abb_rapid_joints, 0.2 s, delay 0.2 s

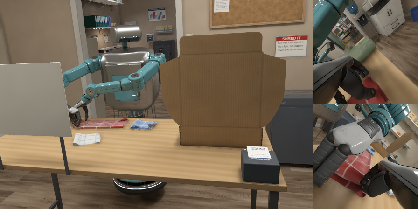R joints 77 41 -79 69 122 -64 -79, 549 -178 20, 0 17 -99, -2 99 17, 0, tips 15 42 122, 21 54 125, 4 53 123. L joints 81 -9 -89 65 79 -50 -11, 451 -203 20, -1 0 -100, -11 99 0, 44, tips 15 -17 124, 21 -76 125, 4 -77 125. Torso joints 258. Base. Camera 1883 725 536, -93 -27 -27, -26 96 -7
T_ROB_R: MoveAbsJ [77.5,40.6,-79.0,68.6,122.2,-64.4,-78.9], vmax, fine, tool0;
T_ROB_R: g_MoveTo 0.0;
T_ROB_R: Set_thumb [15.2,41.8,122.5];
T_ROB_R: Set_index [21.3,53.9,124.7];
T_ROB_R: Set_middle [3.9,53.1,123.5];
T_ROB_L: MoveAbsJ [81.2,-9.4,-89.0,65.3,78.9,-49.8,-11.5], vmax, fine, tool0;
T_ROB_L: g_MoveTo 44.0;
T_ROB_L: Set_thumb [14.9,-17.2,124.1];
T_ROB_L: Set_index [21.1,-75.9,125.3];
T_ROB_L: Set_middle [4.1,-76.5,125.2];
Set_torso [257.9];
Set_base [0.0,0.0,0.0];

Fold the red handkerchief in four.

T_ROB_R: MoveAbsJ [77.5,40.5,-79.0,68.3,122.2,-64.5,-79.0], vmax, fine, tool0;
T_ROB_R: Set_thumb [16.6,46.8,120.6];
T_ROB_R: Set_index [20.4,49.3,122.9];
T_ROB_R: Set_middle [4.3,53.4,123.8];
T_ROB_L: MoveAbsJ [80.0,-9.9,-89.4,63.8,78.6,-49.0,-12.7], vmax, fine, tool0;
T_ROB_L: g_MoveTo 44.1;
T_ROB_L: Set_thumb [15.0,-17.1,124.2];
T_ROB_L: Set_index [21.1,-76.0,125.2];
T_ROB_L: Set_middle [4.2,-76.3,125.2];
Set_base [-0.1,0.0,0.0];
